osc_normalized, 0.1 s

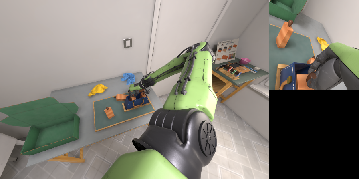R 414 -398 168, 8 2 -100, 87 48 8, 8, tips 15 35 124, 24 59 126, 6 57 125, -10 43 56. Base. Head -49 49. Camera 102 -60 764, 44 -49 -75, -75 -66 0

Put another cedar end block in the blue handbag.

[0.012, 0.030, 0.020, 0.002, -0.007, -0.012, 1.00, 0.000, 0.000, 0.000, 0.000, 0.000, 0.000, 0.000, 0.000, 0.000, 0.000, 0.000, 0.000, 0.000, 0.000, 0.000, 0.000, 0.000]
